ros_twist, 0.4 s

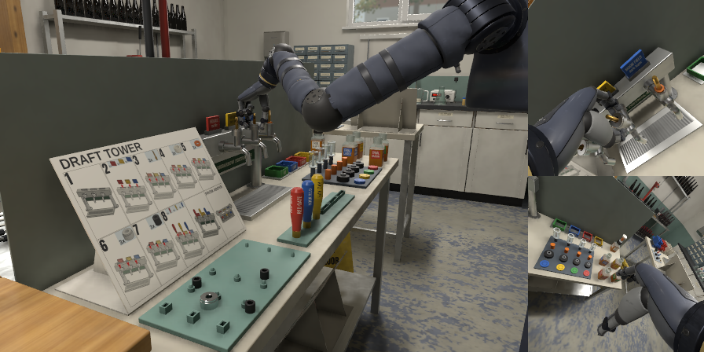R 420 -379 1227, 0 0 -100, 100 0 0, 96, tips 15 -12 123, 21 106 124, 4 106 125, -13 107 122, -28 104 102. L 658 288 1068, 0 -1 -100, -96 -28 0, 36, tips 15 -21 124, 24 -72 125, 6 -72 125, -10 -40 65, -22 -39 58. Base. Camera -282 1059 1233, 73 -63 -26, -65 -76 0

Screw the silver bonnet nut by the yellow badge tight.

right_twist: {linear: {x: 0.000, y: 0.000, z: 0.000}, angular: {x: 0.00, y: 0.00, z: 0.00}}
right_gripper: {position: 0.096}
right_thumb: {thumb_x: 0.000, thumb_y: 0.000, thumb_z: 0.000}
right_index: {index_x: 0.000, index_y: 0.000, index_z: 0.000}
right_middle: {middle_x: 0.000, middle_y: 0.000, middle_z: 0.000}
right_ring: {ring_x: 0.000, ring_y: 0.000, ring_z: 0.000}
right_little: {little_x: 0.000, little_y: 0.000, little_z: 0.000}
left_twist: {linear: {x: 0.000, y: 0.003, z: 0.001}, angular: {x: 0.00, y: -0.01, z: 1.53}}
left_gripper: {position: 0.025}
left_thumb: {thumb_x: -0.001, thumb_y: 0.005, thumb_z: 0.000}
left_index: {index_x: 0.000, index_y: 0.010, index_z: 0.000}
left_middle: {middle_x: 0.000, middle_y: 0.012, middle_z: 0.000}
left_ring: {ring_x: 0.000, ring_y: 0.000, ring_z: 0.003}
left_little: {little_x: 0.000, little_y: 0.000, little_z: 0.000}
cmd_vel: {linear: {x: 0.000, y: 0.000}, angular: {z: 0.000}}
